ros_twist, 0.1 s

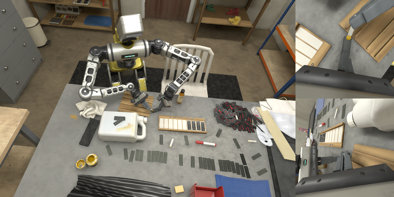R 418 71 759, 58 54 -61, 8 -78 -62, 1. L 413 160 728, 3 -35 -94, -100 -8 0, 0. Base. Camera 1090 -158 1848, -56 18 -81, 25 97 4

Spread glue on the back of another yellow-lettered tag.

right_twist: {linear: {x: 0.000, y: 0.008, z: 0.014}, angular: {x: 0.06, y: -0.02, z: 0.02}}
right_gripper: {position: 0.000}
left_twist: {linear: {x: 0.001, y: -0.007, z: 0.013}, angular: {x: -0.04, y: -0.03, z: -0.01}}
left_gripper: {position: 0.000}
cmd_vel: {linear: {x: 0.000, y: 0.000}, angular: {z: 0.00}}
